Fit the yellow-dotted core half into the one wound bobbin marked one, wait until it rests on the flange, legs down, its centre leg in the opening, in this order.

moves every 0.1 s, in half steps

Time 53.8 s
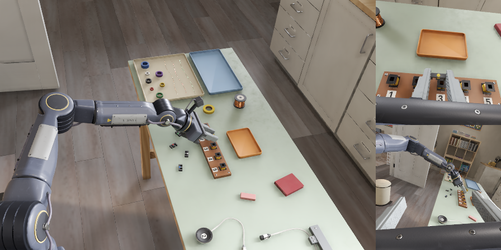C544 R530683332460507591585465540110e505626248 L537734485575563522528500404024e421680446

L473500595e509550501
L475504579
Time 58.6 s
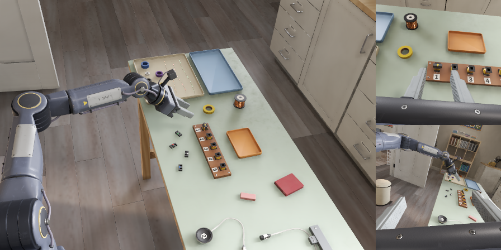C544 R530683332460507591585465540110e505625248 L516720498575563522528500404040e405678445

hold
hold
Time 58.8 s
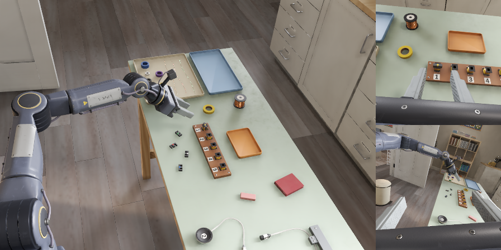C544 R530683332460507591585465540110e505625248 L516720498575563522528500404040e405678445

hold
hold
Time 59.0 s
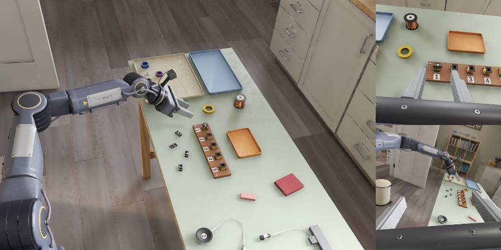C544 R530683332460507591585465540110e505625248 L516720498575563522528500404040e405678445

hold
hold
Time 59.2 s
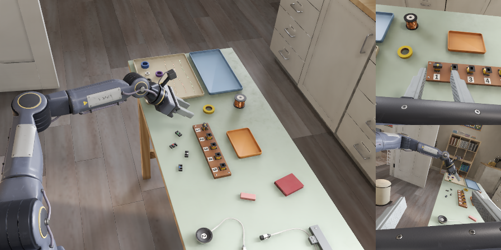C544 R530683332460507591585465540110e505625248 L516720498575563522528500404040e405678445

done
